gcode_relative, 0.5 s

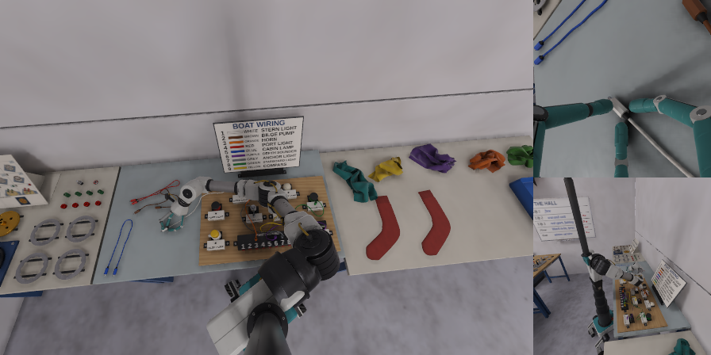R 564 203 3, 2 71 -70, -2 -70 -71, 22, tips 0 -19 199, 15 7 199, -15 8 198. Base. Camera 33 -43 1100, 38 -27 -89, -59 -81 0

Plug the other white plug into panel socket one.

G91 G1 X0.0 Y0.0 Z0.0 A0.0 B0.0 C0.0 S0.0
M100 (thumb) 0.0 6.0 0.0
M100 (index) -12.6 -7.3 -2.9
M100 (middle) 12.6 -6.7 -2.3
